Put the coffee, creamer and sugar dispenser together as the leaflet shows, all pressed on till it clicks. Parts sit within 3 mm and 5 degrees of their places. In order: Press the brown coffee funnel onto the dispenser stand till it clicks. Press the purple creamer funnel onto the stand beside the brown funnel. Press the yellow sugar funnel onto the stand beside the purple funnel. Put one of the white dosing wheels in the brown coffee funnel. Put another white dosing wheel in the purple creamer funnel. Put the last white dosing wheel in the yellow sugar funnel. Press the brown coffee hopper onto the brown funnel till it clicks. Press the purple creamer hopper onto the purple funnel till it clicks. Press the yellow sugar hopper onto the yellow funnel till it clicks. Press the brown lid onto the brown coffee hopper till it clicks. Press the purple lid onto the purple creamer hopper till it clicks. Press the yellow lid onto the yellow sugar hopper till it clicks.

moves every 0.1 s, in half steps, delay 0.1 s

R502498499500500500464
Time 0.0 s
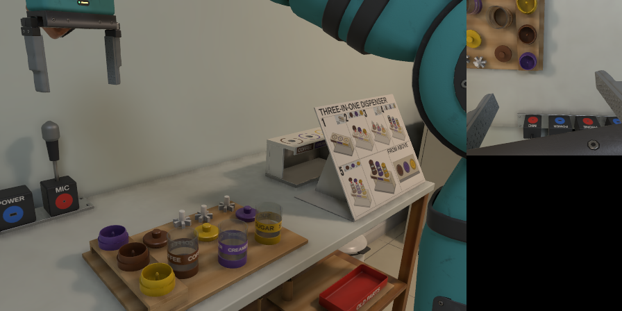C518 R439518390500600500444500417110

R503502498
R506510498501500502500
R513528498502498503500
R520546501506496508500
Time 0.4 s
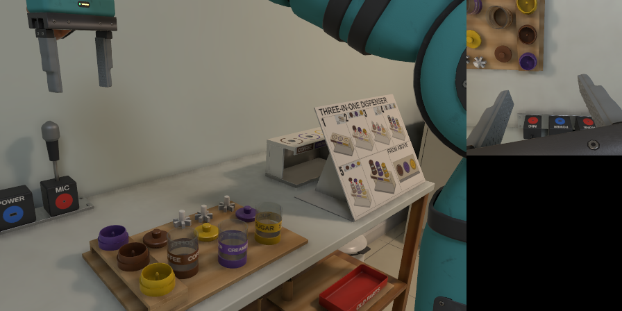C518 R439519390500600500444500417074

R530572501509492513500
R538596503512488518500
R550614502515484526500
R558626504519482531500
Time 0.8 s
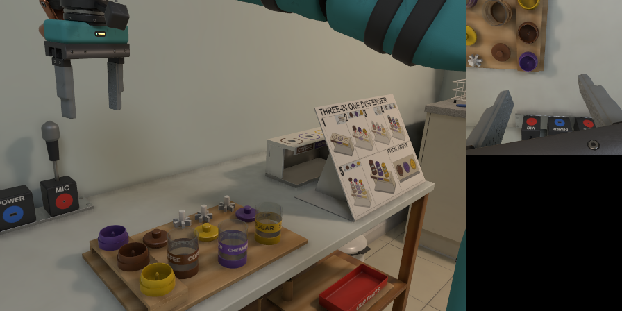C518 R443530390493600504447500415074

R563632503519478535500
R564636502520478540500
R562638501519476541500
R556638500519478541500
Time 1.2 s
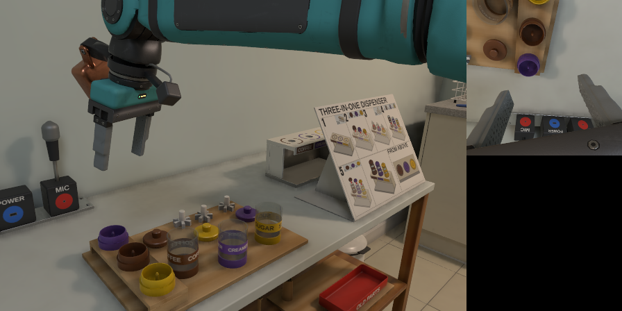C518 R452550391475596511457499410074

R547630501515480536500
R538620502514484530500
R527604503509488523500
R518588504507492517500
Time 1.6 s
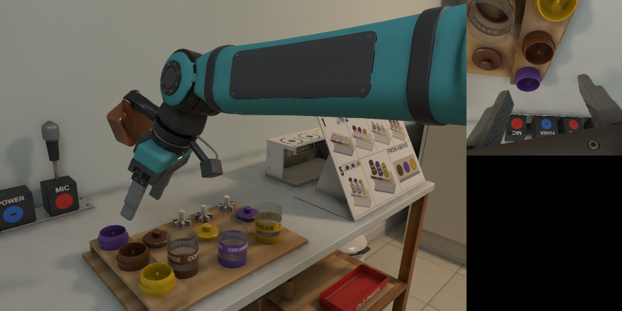C518 R459569391456589515467500406074

R510566503505494514500
R507546503
R503528500
hold
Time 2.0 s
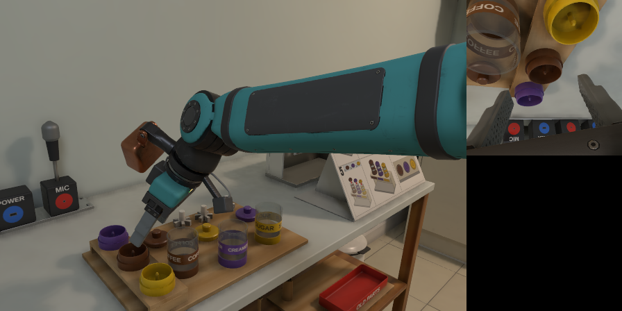C518 R460580392450585515470500405074

hold
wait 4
R503496498
hold
hold
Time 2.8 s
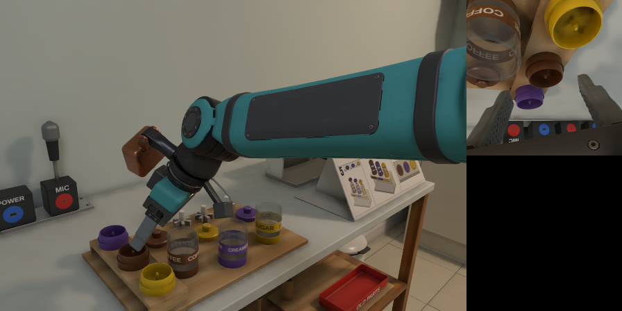C518 R460581392450585515470500404074

hold
hold
R496506501
R487518502
R473538507
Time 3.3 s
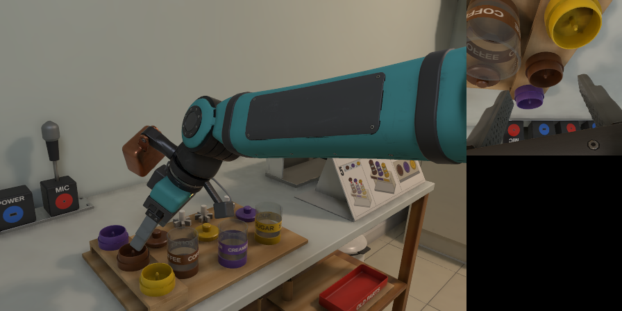C518 R460581392449585516470500405074

R461554511
R455560513
R458558513
R469546508
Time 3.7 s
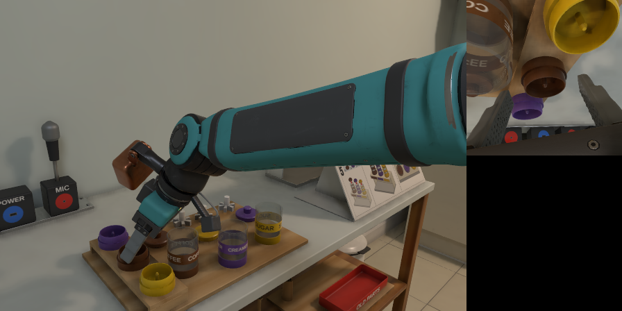C518 R454589393450585515470500404074

R479532505
R488518501
hold
hold
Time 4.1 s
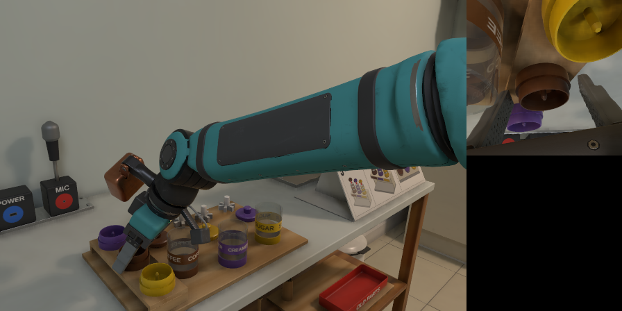C518 R451594394450585516470500404074

hold
R500498500501500502460
R500498500501500502460
R502498499500500500460
R502498499500500500460
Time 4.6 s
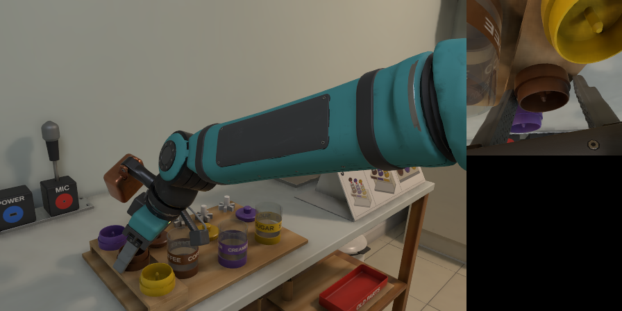C518 R451595394449585516470500405057

R502498499500500500490
R502498499500500500490
R502498499500500500490
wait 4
R502488499
R502478499
R503456500
R504438502500502500500
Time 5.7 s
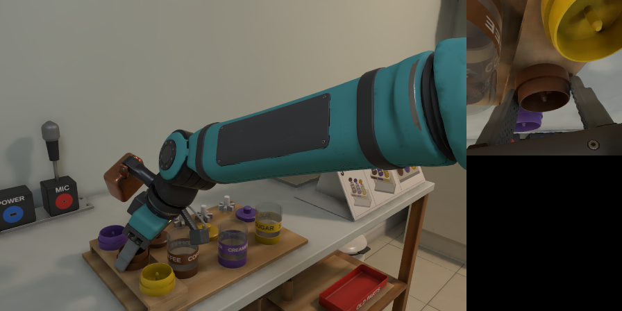C518 R451594394449585516470500404057

R513422518500506500500
R526416536500512500500
R544418564500518500500
R560424590500526500500
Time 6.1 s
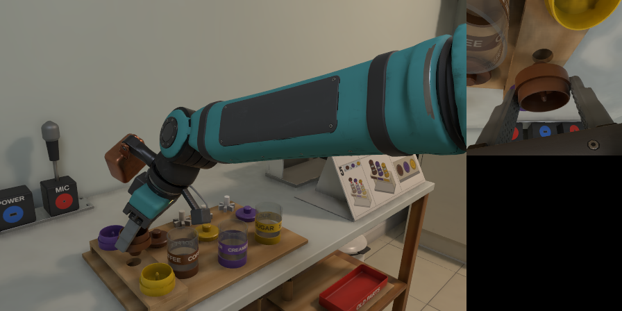C518 R452584396450585517468500405057

R575434611500532500500
R584446625502536499500
R589454633503540500500
R592462637503544500500
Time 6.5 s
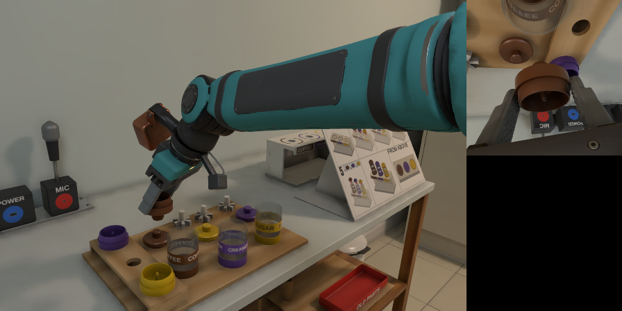C518 R461574411452585523455499411057

R593468638503548500500
R594470638501550498500
R595474639501550498500
R595476639501552498500
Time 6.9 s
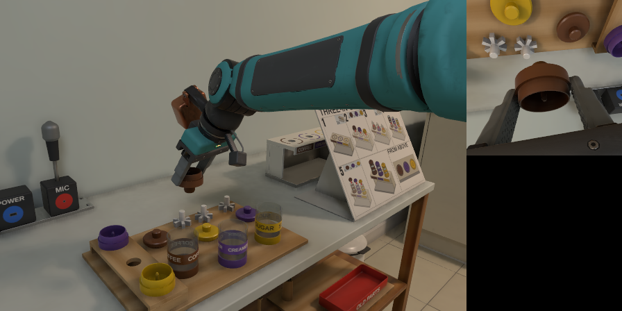C518 R475569431459585534436499423057

R596478639501554498500
R595480640501554498500
R596480638503554499500
R596480639502554499500
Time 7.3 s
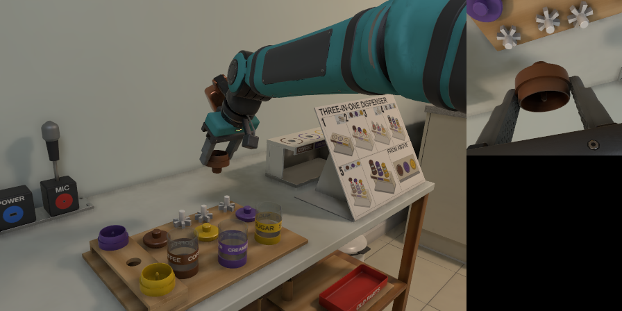C518 R489565452469585543418499443057

R596480638502554498500
R596480638502554500500
R595480636502552500500
R596482635502550500500
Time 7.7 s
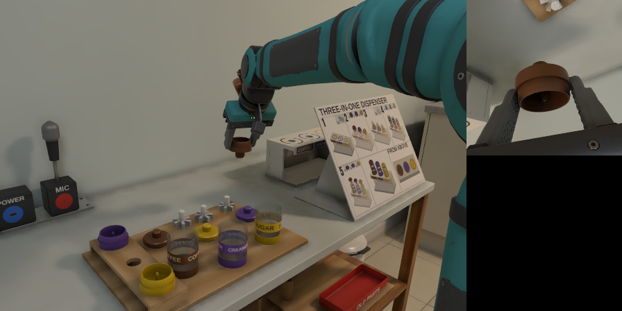C518 R503563473482585550406499467057

R595482635502548498500
R596482634502546498500
R595484631502542498500
R593484628502538500500
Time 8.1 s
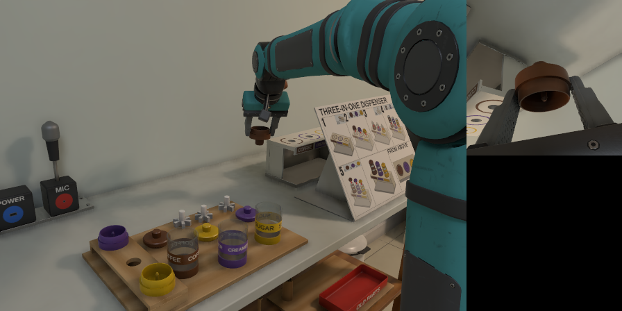C518 R517560493495585553400499492057

R585488616502532499500
R579492603502528499500
R567496585502522499500
R556498567500516500500
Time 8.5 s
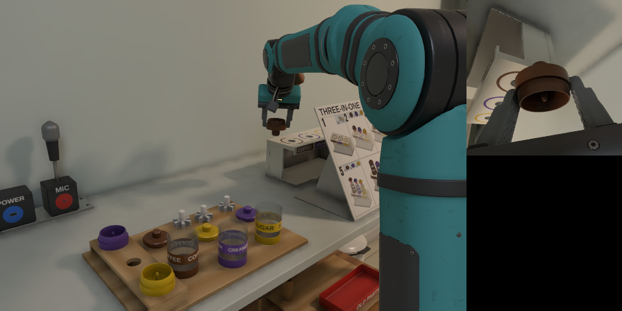C518 R530558512505585553401499510057

R541500547500510500500
R527500531500506500500
R516498517
hold
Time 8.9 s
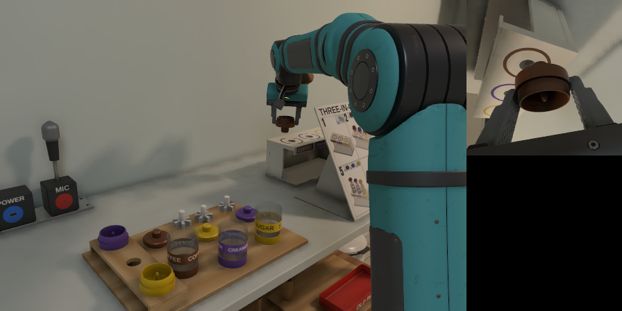C518 R538559521509585552401499517057

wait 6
R500496496
hold
hold
R505498502
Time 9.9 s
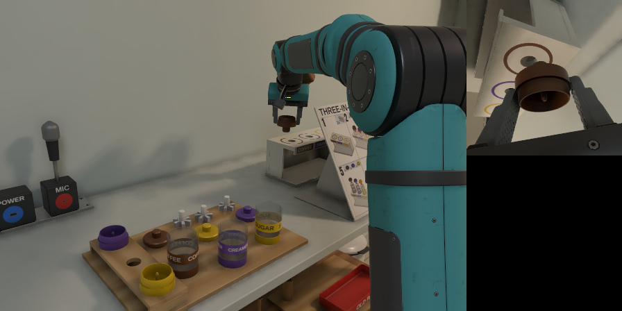C518 R538559522509585552402499518057

R514502508
R525510521
R533520527
R532530526
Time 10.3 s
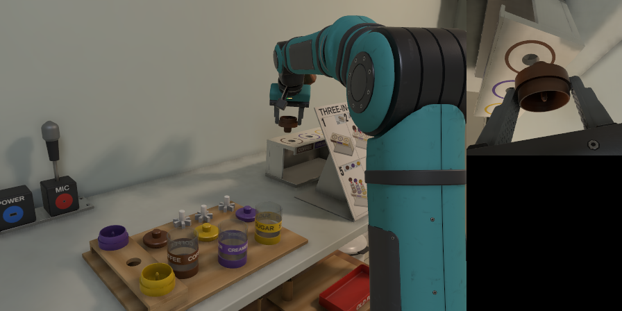C518 R540560524509585552402499518057

R525536521
R515534510502502499500
R506532503
R502530499
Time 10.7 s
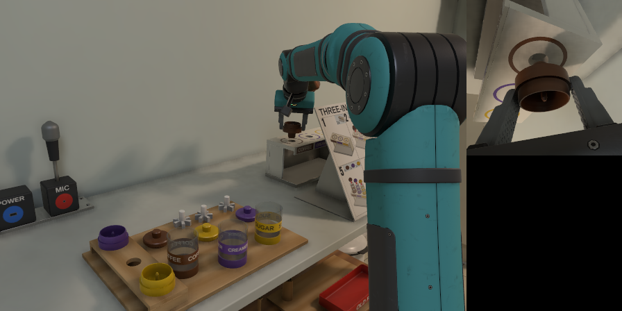C518 R544565527509585552402500518057

R501530497
R501528497
R501528497
R502528499
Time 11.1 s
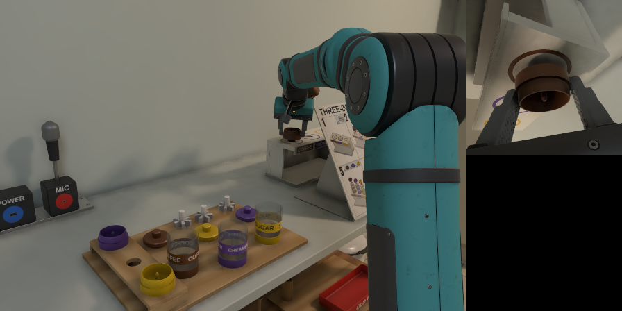C518 R544570527510585552402500519057

R501528502
R502526503
R500524504
R500528504
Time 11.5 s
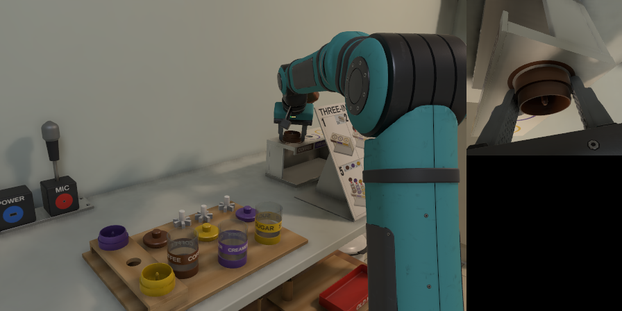C518 R544573528510584553402500519057

R501532506
hold
R502530503
R500518500
R500506496
R499496494
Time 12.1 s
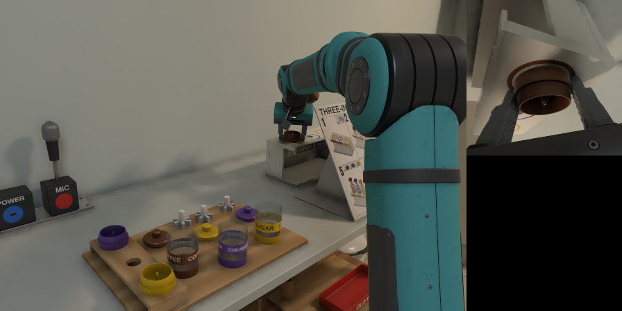C518 R544573528510584554402500518057

R500488491
hold
hold
hold
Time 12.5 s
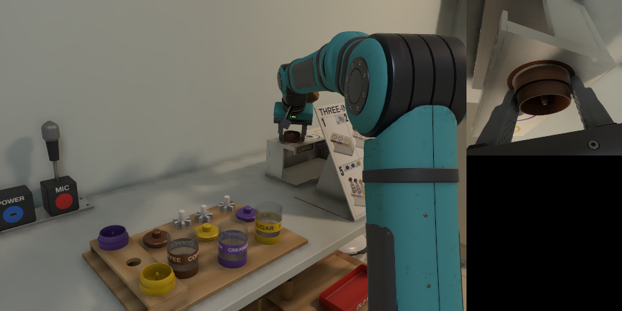C518 R544573528510585552402500519057

hold
hold
R500508500
R500524504
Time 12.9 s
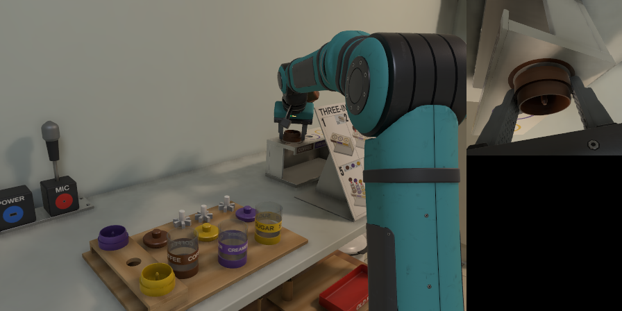C518 R544573528510584553402500519057

R502536508
R502540508
R503546510
R501548511
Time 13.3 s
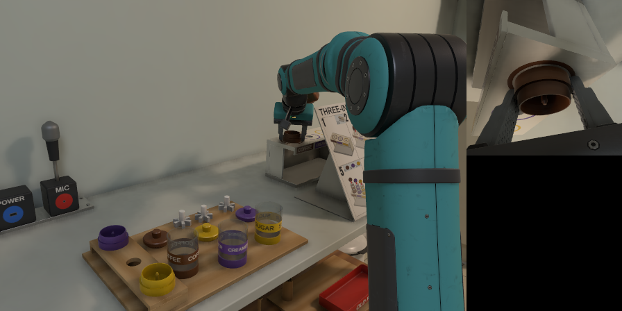C518 R544573528510584554402500519057

R502550511
R502546511
R501532506
R501518502
R500506500
R501498497
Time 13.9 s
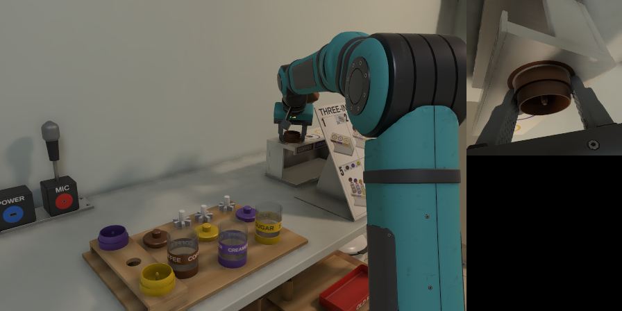C518 R544573528510584554402500519057

R501496497
hold
hold
hold
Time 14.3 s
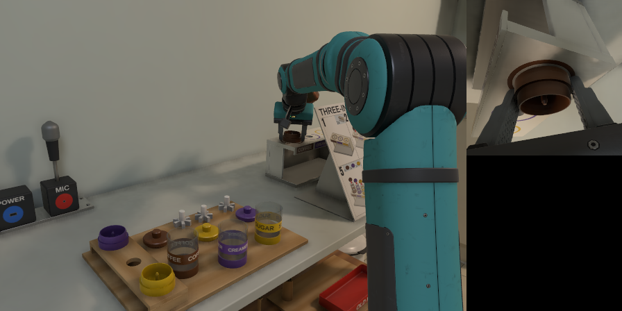C518 R544573528510585552402500519057

R500508500
R502522503
R501532506
R502542508
R501548511
R501552511
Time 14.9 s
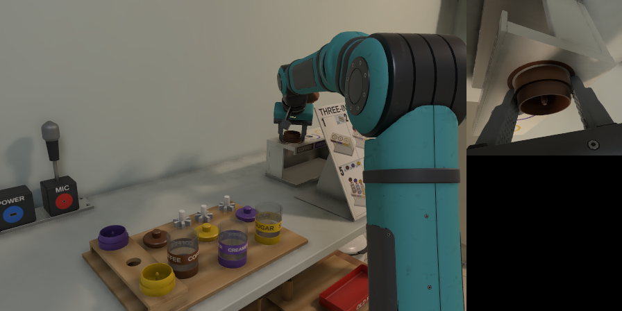C518 R544573528510584554402500519057

hold
R502550511
R501536506
R501520502
R500508500
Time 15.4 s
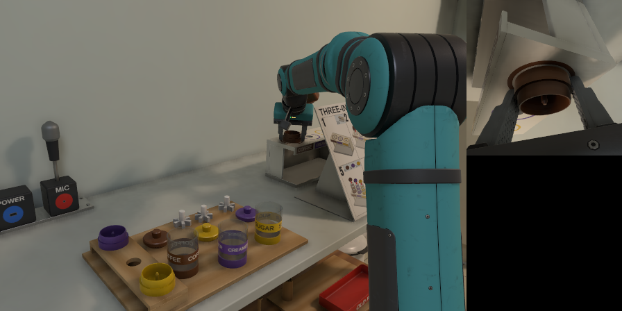C518 R544573528510584554402500519057

R501498497
R501496497
hold
hold
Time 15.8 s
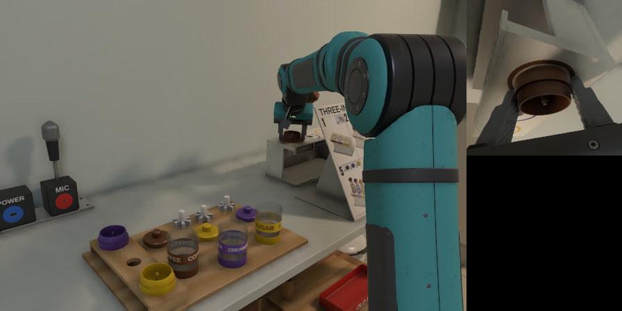C518 R544573528510585552402500519057

hold
R500496496500498500510
R500496496500498500507
hold
R501496497
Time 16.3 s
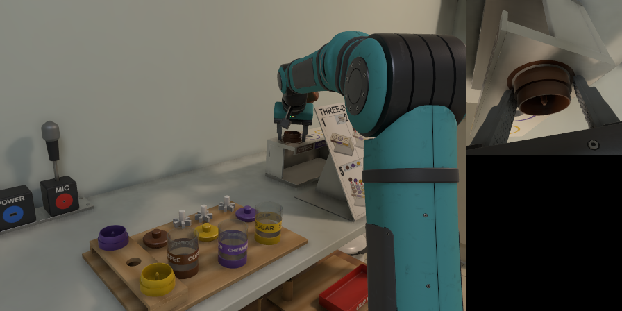C518 R544573528510585552402500518064

R501494497
R501488497
R500480496
R499472494
R499472494
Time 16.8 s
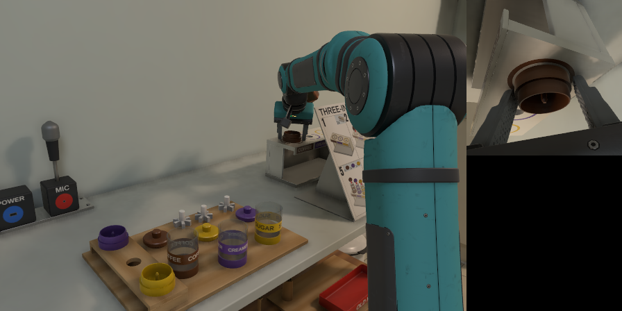C518 R544572528509585552402500518064

R499478494
hold
hold
hold
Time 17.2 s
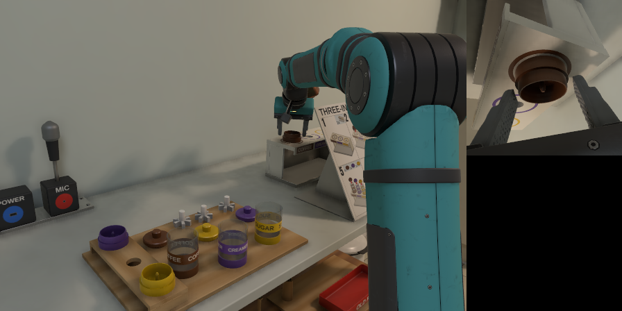C518 R544569527509585552402500518064

R501496497500500500460
R501496497500500500460
R501496497500500500460
R501496497500500500490
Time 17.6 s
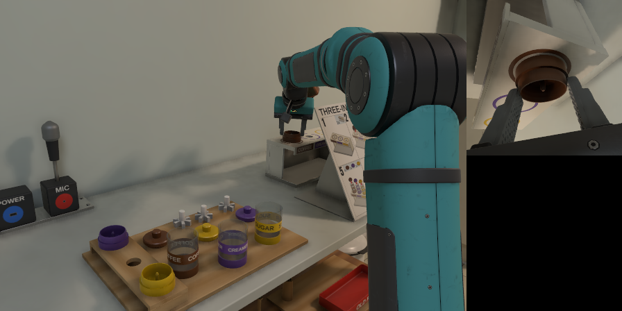C518 R544569527510585552402500518051

R502504499500500500490
R502516504501500502490
R503528505
R502538508
R503544510
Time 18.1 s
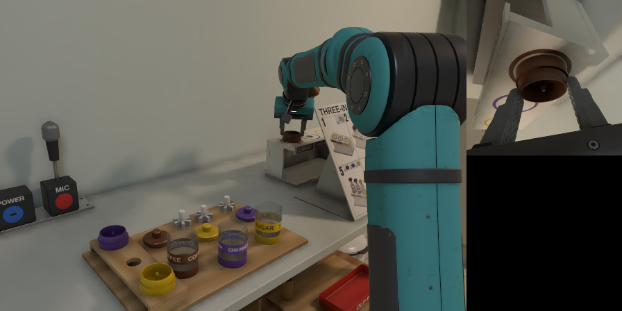C518 R544569527509584553402500518050

R502546512
R502548512
R502546512496502500500
R500538509
R500520504
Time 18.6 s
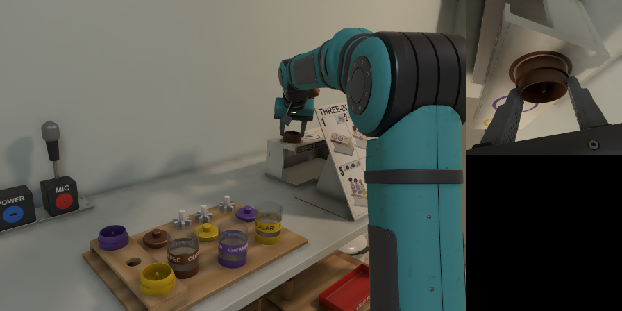C518 R544570527509584554402500518050

R501508502
R500498500
R501494497
hold
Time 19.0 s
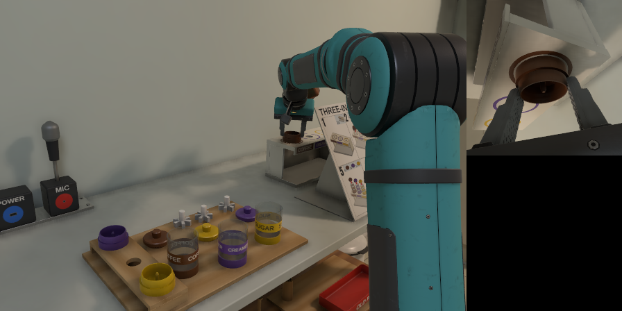C518 R544570527510584553402500518050

hold
hold
R501494497500500500513
hold
hold
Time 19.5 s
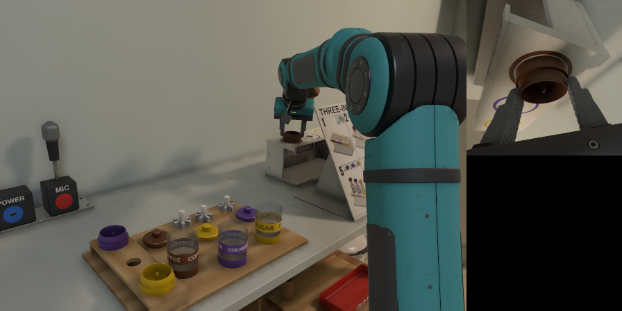C518 R544570527509585552402500518051

hold
R501494497
R499488494
R499478489
R494460481502498499500
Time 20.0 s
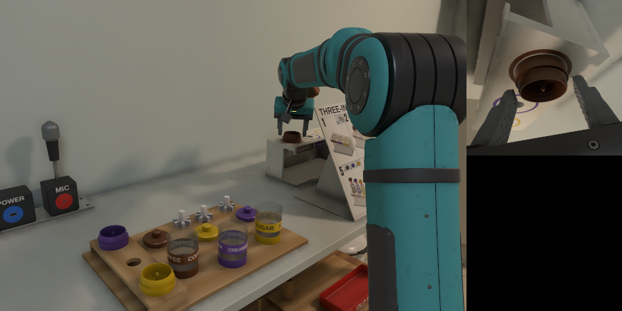C518 R544569527510585552402500518063

R489444467502496499500
R472430445502492499500
R455426422501488502505
R434430402501482502500
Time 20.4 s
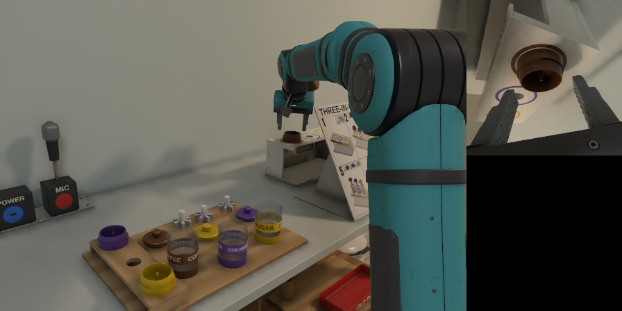C518 R543563524509585553401500517063

R421442386501478502500
R411454377500476500500
R405464372502474499500
R400474370502472499500
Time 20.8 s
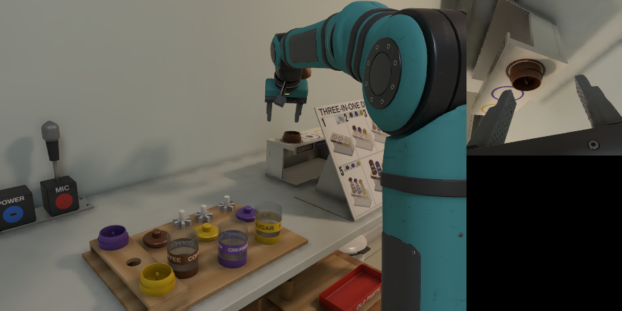C518 R532554508504584554400500507068

R399484369503470501500
R400490369501468502500
R400496369501466502500
R400502369501464502500
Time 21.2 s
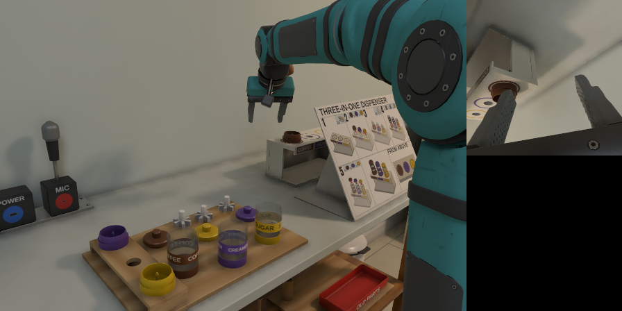C518 R517551489496584555400500492068

R400508368500464502500
R401514367502464502500
R401518367502464502500
R400522367502464502500
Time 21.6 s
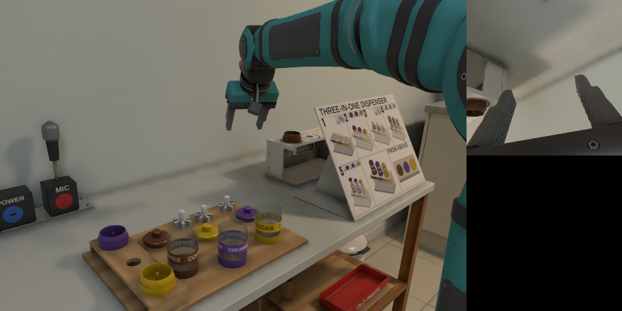C518 R502552470486583554403500474068

R400526369500464502500
R399530369500464502500
R401534370500464502500
R401538371500464502500
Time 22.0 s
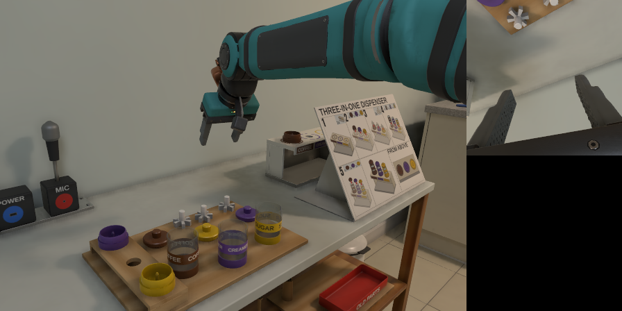C518 R487556451476583551410500457068

R402540372500466502500
R402544373500468502500
R402546376501470502500
R403550379501472502500
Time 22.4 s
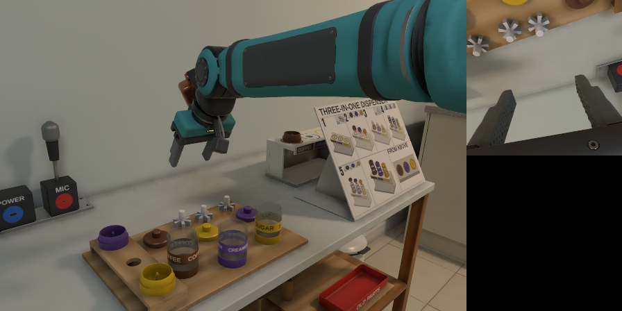C518 R472562432467582546419500442068

R405552383501474503500
R410550395499478502500
R418546409499480502500
R429540426499486502500
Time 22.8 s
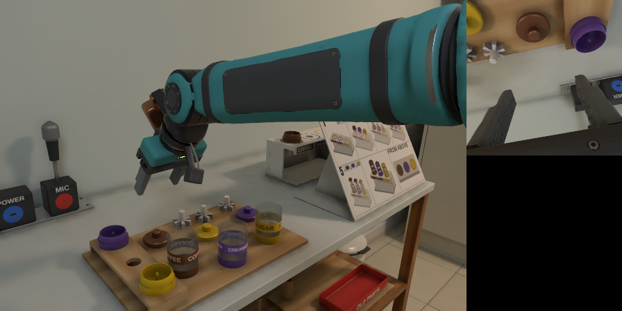C518 R458570415461582542427501431068

R440532444499488502500
R457526461
R470516474
R483508485
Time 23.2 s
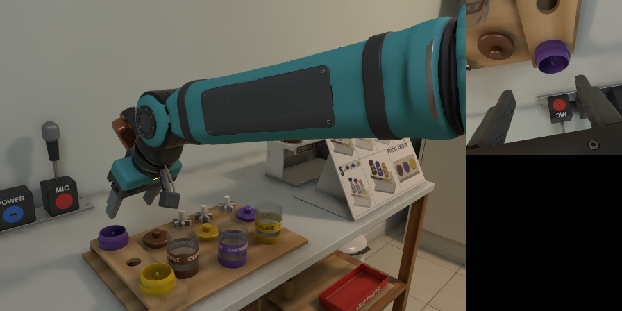C518 R448576405458582539432500427068

hold
R497500496
hold
hold
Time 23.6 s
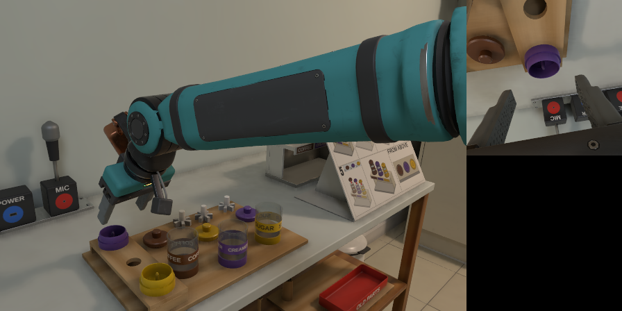C518 R446577403457582539433500426068

hold
hold
R502498501
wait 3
R497508505
R490520511
R477542522
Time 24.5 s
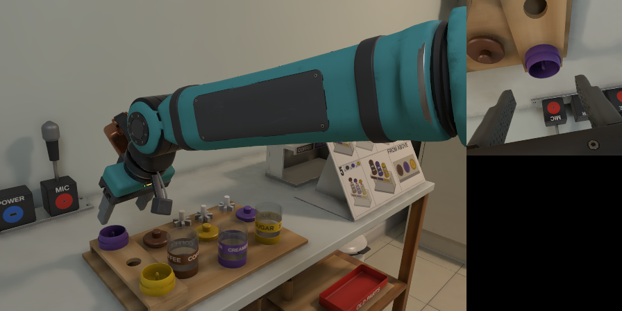C518 R445577404457581539433500426068

R465560532
R462566534
R463562532
R472548524
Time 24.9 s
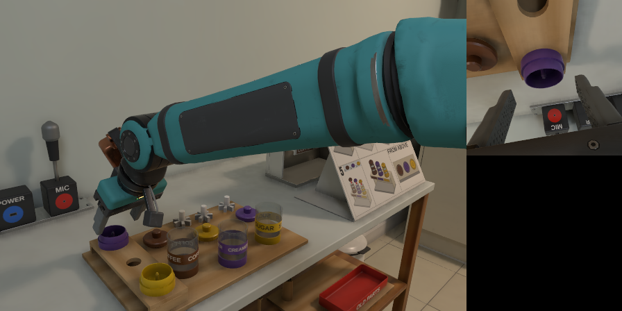C518 R440586408457582539433500426068

R482532518
R490518511
hold
hold
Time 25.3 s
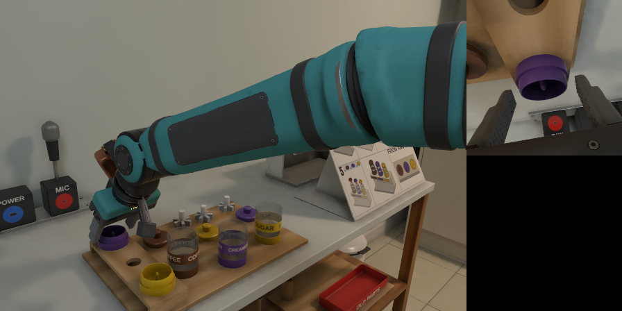C518 R437591411457582539433500426068

hold
R501498498500500500460
R501498498500500500460
R501498498500500500460
